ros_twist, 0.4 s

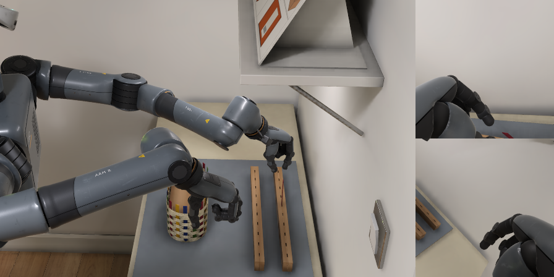R 517 -373 305, 0 0 -100, 100 0 0, 45, tips 17 5 123, 27 88 125, 6 44 74, -13 40 67. L 752 -23 172, 7 -3 -100, -89 -45 -5, 5, tips 17 -31 123, 25 -62 125, 6 -44 75, -13 -40 67. Base. Camera 332 -1339 1134, 14 83 -54, 99 -17 0

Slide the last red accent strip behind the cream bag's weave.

right_twist: {linear: {x: 0.000, y: 0.000, z: 0.000}, angular: {x: 0.00, y: 0.00, z: 0.00}}
right_gripper: {position: 0.045}
right_thumb: {thumb_x: 0.000, thumb_y: 0.000, thumb_z: 0.000}
right_index: {index_x: 0.000, index_y: 0.000, index_z: 0.000}
right_middle: {middle_x: 0.000, middle_y: 0.000, middle_z: 0.000}
right_ring: {ring_x: 0.000, ring_y: 0.000, ring_z: 0.000}
left_twist: {linear: {x: 0.011, y: -0.004, z: -0.024}, angular: {x: 0.00, y: 0.00, z: 0.00}}
left_gripper: {position: 0.004}
left_thumb: {thumb_x: 0.000, thumb_y: 0.000, thumb_z: 0.000}
left_index: {index_x: 0.000, index_y: 0.000, index_z: 0.000}
left_middle: {middle_x: 0.000, middle_y: 0.000, middle_z: 0.000}
left_ring: {ring_x: 0.000, ring_y: 0.000, ring_z: 0.000}
cmd_vel: {linear: {x: 0.000, y: 0.000}, angular: {z: 0.000}}
